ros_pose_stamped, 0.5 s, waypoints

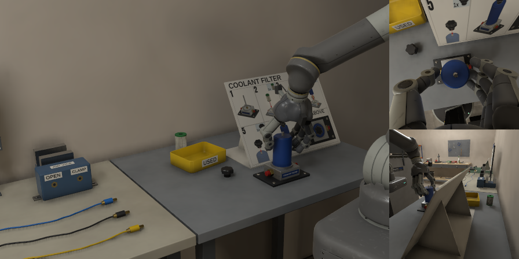R 508 -192 116, 36 -15 -92, -39 -92 0, 66, tips 0 -45 176, 30 44 178, 0 44 178, -30 44 178. Camera -318 885 607, 72 -62 -31, -66 -75 -3
pose: {position: {x: 0.5084, y: -0.1918, z: 0.1155}, orientation: {x: 0.960, y: -0.195, z: 0.195, w: 0.040}}
gripper: {position: 0.0657}
thumb: {thumb_x: 0.0000, thumb_y: -0.0454, thumb_z: 0.1760}
index: {index_x: 0.0303, index_y: 0.0437, index_z: 0.1781}
middle: {middle_x: 0.0000, middle_y: 0.0436, middle_z: 0.1780}
ring: {ring_x: -0.0303, ring_y: 0.0437, ring_z: 0.1780}

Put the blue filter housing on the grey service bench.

pose: {position: {x: 0.5081, y: -0.1920, z: 0.1163}, orientation: {x: 0.960, y: -0.195, z: 0.196, w: 0.041}}
gripper: {position: 0.0557}
thumb: {thumb_x: 0.0000, thumb_y: -0.0400, thumb_z: 0.1753}
index: {index_x: 0.0303, index_y: 0.0347, index_z: 0.1776}
middle: {middle_x: 0.0000, middle_y: 0.0409, middle_z: 0.1777}
ring: {ring_x: -0.0303, ring_y: 0.0347, ring_z: 0.1776}
